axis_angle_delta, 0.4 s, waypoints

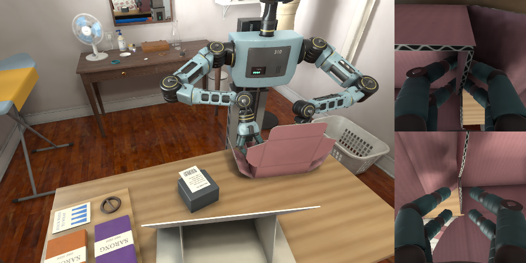R 437 -137 875, 41 12 -90, -8 99 9, 24, tips 19 -20 131, 19 20 131, -19 20 131, -19 -20 131. L 412 94 805, 28 1 -96, -4 100 0, 0, tips 18 4 131, 19 -10 131, -19 -5 130, -19 9 130. Base. Camera 1134 -413 1520, -80 6 -60, 9 100 -2

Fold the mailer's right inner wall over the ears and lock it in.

right position: -1.0 -0.2 3.0; rotation: 0.32 0.94 0.10 11.5; gripper: 6.2; thumb: 0.0 -2.0 0.0; index: 0.0 2.1 0.0; middle: 0.0 2.1 0.0; ring: 0.0 -2.1 0.0
left position: 0.0 0.1 -0.3; rotation: 0.38 0.92 0.01 0.4; thumb: 0.1 -2.0 -1.1; index: 0.0 3.1 -2.0; middle: 0.0 2.9 -1.9; ring: 0.0 -2.9 -1.8
base: 0.0 0.0 0.0
